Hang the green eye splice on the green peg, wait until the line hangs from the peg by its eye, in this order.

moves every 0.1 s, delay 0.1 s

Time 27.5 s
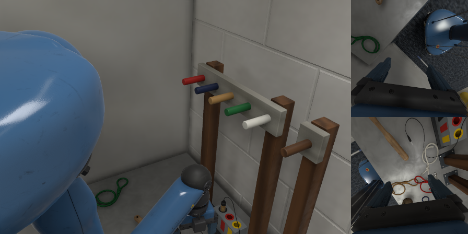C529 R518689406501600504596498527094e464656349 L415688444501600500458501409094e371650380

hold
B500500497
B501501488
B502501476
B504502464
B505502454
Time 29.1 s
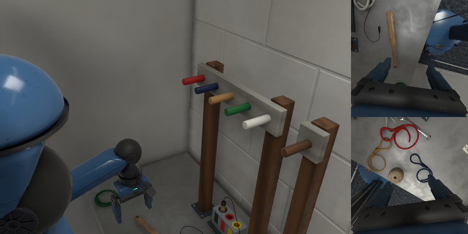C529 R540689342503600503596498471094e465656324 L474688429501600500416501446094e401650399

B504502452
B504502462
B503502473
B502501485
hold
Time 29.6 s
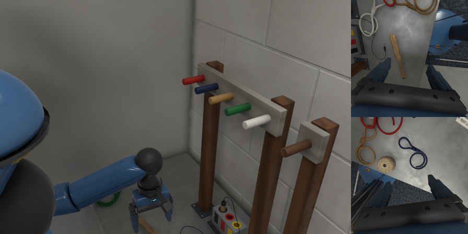C529 R539689323503600503590498457094e462656316 L487688420501600500409501459094e412650401

hold
hold
hold
L498500503501504499500
L496500508502510497497
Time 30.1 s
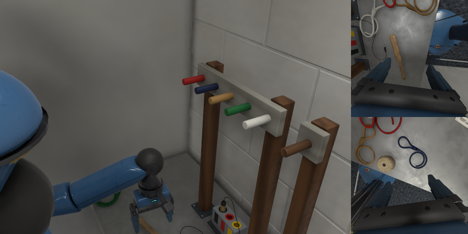C529 R539689323503600503590498457094e462656316 L487688420501600500408501462094e412650401

L492500516504519495500
L487500523506527494489
R499499500 L483500529508532494500
L482500533510534495489
L480500535512535497500
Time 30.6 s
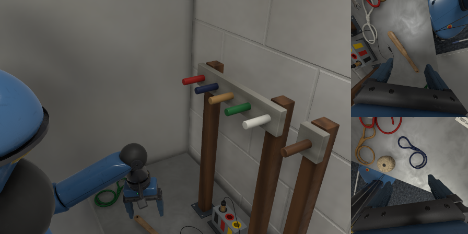C529 R539689323503600503590498457094e462656316 L481688432513599507401512506076e403653401

L479501536513535499488
L479502537514535502500
L478503538515535504490
L478504538516534505500
L478504538516534507491
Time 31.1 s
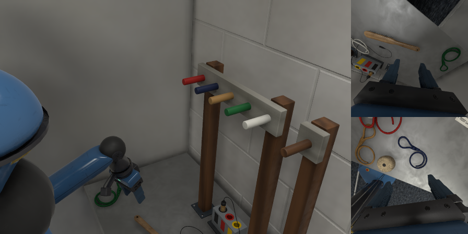C529 R539689323503600503590498457094e462656316 L470690452521596521427501568051e392655400

L478505537515534510500
L478507536515533511495
L479508535514532513500
L480509534513532515500
L482510532512533515500
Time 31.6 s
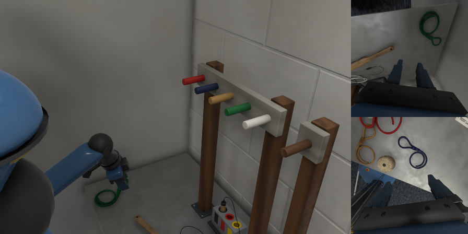C529 R539689323503600503590498457094e462656316 L458693472519592534484469594037e388655400

L483512530512533516500
L484513528511532517500
L485514526509532518500
L487515523508532518500
L488516521507532518500
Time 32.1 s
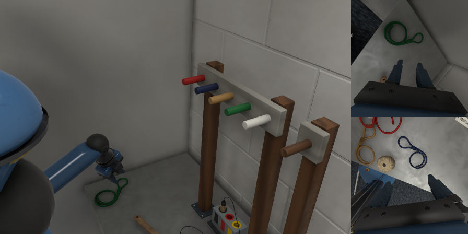C529 R539689323503600503590498457094e462656316 L449701488514590541551458575037e389655403

L490518519506532519500
L492519517506532519500
L494519513504532518500
L495519511503531517500
L496518509502527516500
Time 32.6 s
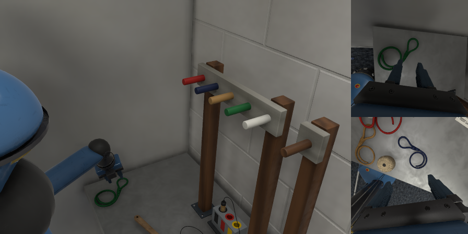C529 R539689323503600503590498457094e462656316 L444711497508590543595479525037e391654408

L497516506501523513500
L499512504501517510500
L499508502501512507500
L500504501500507504500
L500502500500503501500
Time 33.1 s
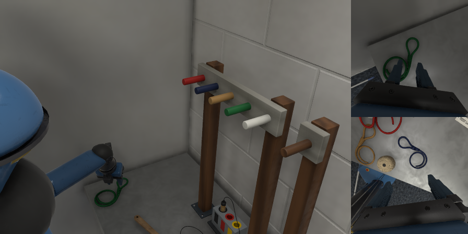C529 R539689323503600503590498457094e462656316 L443718500505590542600499490037e394653411

L500500500500501500500
hold
hold
hold
L501504502
L502508506
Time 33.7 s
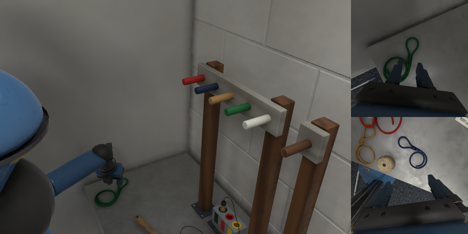C529 R539689323503600503590498457094e462656316 L443719500505591542599500489037e394653411

L502514510
L502520512
L503523513
L503522512
L502518510
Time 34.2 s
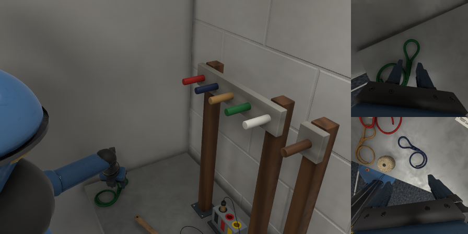C529 R539689323503600503590498457094e462656316 L445730507505591542599500489037e399650420

L501514507
L500508504
L500503502
hold
hold
hold
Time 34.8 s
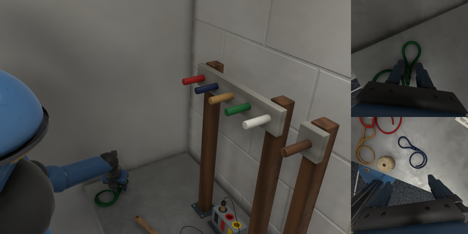C529 R539689323503600503590498457094e462656316 L445734509505590542599500489037e402648424

L499501500500500500463
hold
hold
hold
hold
hold
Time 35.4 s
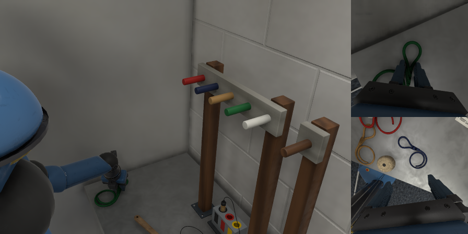C529 R539689323503600503590498457094e462656316 L445734509505591542599500489020e401648424

hold
hold
hold
L501501500
hold
hold
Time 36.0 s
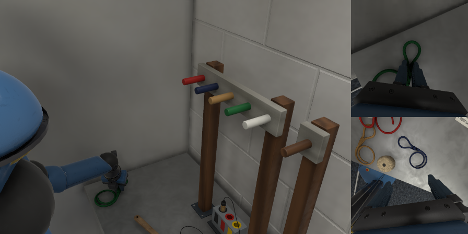C529 R539689323503600503590498457094e462656316 L445734509505590542599500489017e401648424

hold
L501497501502501499500
L501491501505501498500
L501480502508500497500
L501470503512500496500
L501460503516500495500
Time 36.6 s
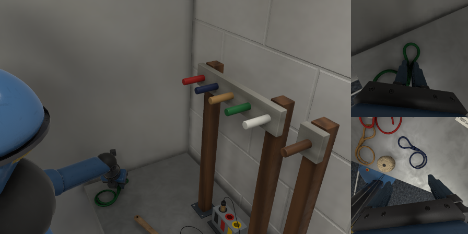C529 R539689323503600503590498457094e462656316 L445730510508587548599498488017e399650419

L501452502518500495500
L503447502519500495500
L504445501519500495500
L505444499519500495500
L506443497519501496500
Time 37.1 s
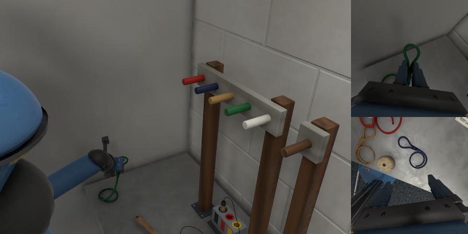C529 R539689323503600503590498457094e462656316 L446704510515566573599493486017e389655405

L508443493519502496500
L511443490518502495500
L514444486518503495500
L516446482518505495500
L519449478517506495500
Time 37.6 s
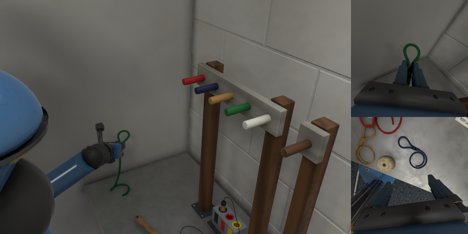C529 R539689323503600503590498457094e462656316 L451673506522537590597490480017e383656395

L522451475516507495500
L525454471516508495500
L527458468515509495500
L528461466514510495500
L529464464513511495500
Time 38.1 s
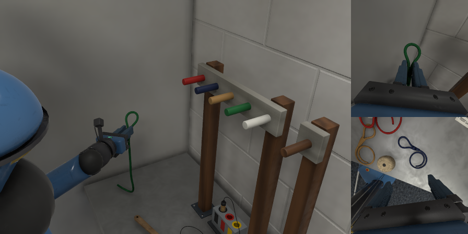C529 R539689323503600503590498457094e462656316 L464647491537506593593490464017e377656391

L530468462512512495500
L531470461512512496500
L532472460511512496500
L533473459510512496500
L534476458510513496500
